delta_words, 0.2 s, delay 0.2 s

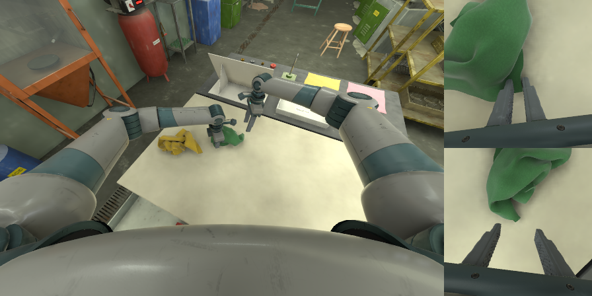R 146 657 563, -12 99 -8, -8 7 99, 64. L -32 723 473, -2 100 7, 29 7 -95, 17. Base. Head 0 58. Camera 1558, 0 85 53, 100 0 0

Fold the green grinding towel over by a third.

R right 0 L left 1 down 3 away 1 tipaway 0 close 10 B500500500
